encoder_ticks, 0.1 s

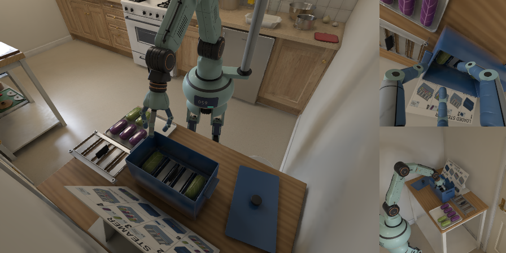R joints 18 17 104 7 29 -88, 541 -165 212, 39 -9 -91, 41 91 8, 66, tips 0 -41 147, 36 21 147, -36 20 147. Torso joints 303. Base. Camera 1013 41 750, -68 -10 -72, -15 99 0
2250,2246,3234,2126,2380,1052,66,0,-41,147,36,21,147,-36,20,147,303,0,0,2048

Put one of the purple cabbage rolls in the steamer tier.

2307,2259,3219,2112,2448,1013,67,0,-41,147,36,21,147,-36,21,147,303,0,0,2048
